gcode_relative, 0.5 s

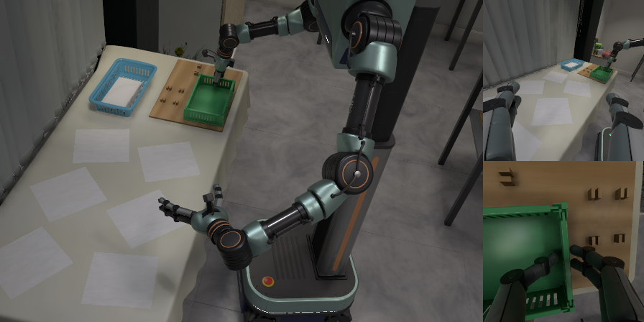R 356 -456 793, 11 -19 -98, -30 -94 15, 17, tips 0 -17 144, 12 17 146, -12 17 146. L 490 381 1027, 38 -89 -23, -92 -40 1, 126, tips 0 75 145, 12 -74 147, -12 -74 147. Base. Camera 559 1332 2064, -14 -72 -68, -99 9 11

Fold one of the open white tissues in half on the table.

T1 G91 G1 X-0.2 Y1.3 Z17.4 A-0.2 B-0.4 C0.5 S20.2
T1 M100 (thumb) 0.0 -0.8 1.1
